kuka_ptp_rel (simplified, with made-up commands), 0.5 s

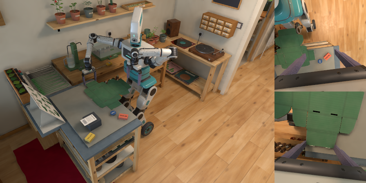R joints 106 48 -124 100 -83 66 -42, 462 -270 34, 0 0 -100, 100 -1 0, 121. L joints -10 132 32 112 135 -89 38, 347 290 323, 1 0 -100, 0 100 0, 128. Torso joints 338. Base. Camera 1267 1284 1307, -54 -55 -63, -74 67 5

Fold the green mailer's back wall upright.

R: PTP_REL {A1 0.31, A2 0.35, A3 -0.11, A4 0.87, A5 -0.45, A6 -0.07, A7 0.96}
R: GRIP(108.0)
L: PTP_REL {A1 0.73, A2 -0.35, A3 -0.05, A4 0.56, A5 0.03, A6 -0.19, A7 0.30}
SET_base({forward 2.4, left 0.0, turn_left 0.00})
